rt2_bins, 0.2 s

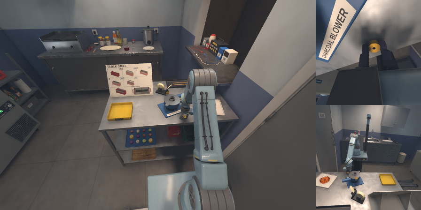R 588 -85 878, 0 0 -100, -30 -95 0, 24. Base. Head -6 44. Camera 21 177 1581, 71 -7 -70, -10 -100 0

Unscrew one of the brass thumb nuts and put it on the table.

0 128 128 128 128 128 128 190 128 128 128 128 128
